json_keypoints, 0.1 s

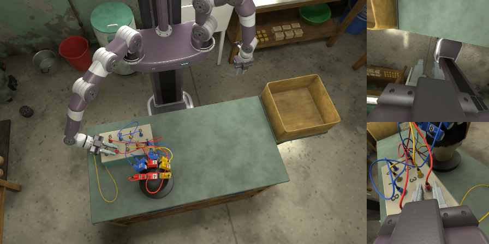R 482 -384 133, 32 81 -49, 93 -37 0, 26. L 212 368 251, 0 -1 -100, -1 -100 1, 26. Base. Camera 969 -120 1446, -40 9 -91, 21 98 1
{"right": {"points": [443.3, -480.6, 192.4, 460.3, -375.0, 133.4, 503.3, -392.1, 133.2]}, "left": {"points": [212.5, 369.2, 371.2, 212.0, 345.3, 251.3, 212.5, 391.7, 251.1]}, "base": [0.0, 0.0, 0.000]}

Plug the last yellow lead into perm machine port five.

{"right": {"points": [443.7, -479.3, 193.2, 460.7, -374.1, 133.3, 503.6, -391.3, 133.1]}, "left": {"points": [212.3, 369.7, 371.0, 211.7, 345.7, 251.2, 212.3, 392.0, 250.9]}}
